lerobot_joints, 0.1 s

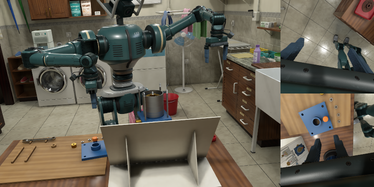R joints 87 69 -90 122 -92 88 -19, 378 -283 1046, 0 0 -100, -95 31 0, 32. L joints -18 116 21 105 114 -85 23, 395 406 1168, 0 0 -100, 0 -100 0, 110. Torso joints 494. Base. Camera 1474 -508 1463, -87 37 -33, 41 91 -6
{"right_j1.pos": 87.2, "right_j2.pos": 68.9, "right_j3.pos": -90.0, "right_j4.pos": 121.8, "right_j5.pos": -92.3, "right_j6.pos": 88.0, "right_j7.pos": -19.1, "right_grip.pos": 29, "left_j1.pos": -18.5, "left_j2.pos": 115.5, "left_j3.pos": 21.2, "left_j4.pos": 105.2, "left_j5.pos": 113.7, "left_j6.pos": -84.5, "left_j7.pos": 22.9, "left_grip.pos": 100, "t1.pos": 494.3, "forward.pos": 0.0, "left.pos": 0.0, "turn_left.pos": 0.0}

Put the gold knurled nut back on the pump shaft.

{"right_j1.pos": 81.9, "right_j2.pos": 74.8, "right_j3.pos": -92.4, "right_j4.pos": 121.9, "right_j5.pos": -97.3, "right_j6.pos": 82.1, "right_j7.pos": -23.5, "right_grip.pos": 29, "left_j1.pos": -18.5, "left_j2.pos": 115.6, "left_j3.pos": 21.1, "left_j4.pos": 105.2, "left_j5.pos": 113.6, "left_j6.pos": -84.5, "left_j7.pos": 22.9, "left_grip.pos": 100, "t1.pos": 494.3, "forward.pos": 0.1, "left.pos": 0.1, "turn_left.pos": 0.0}
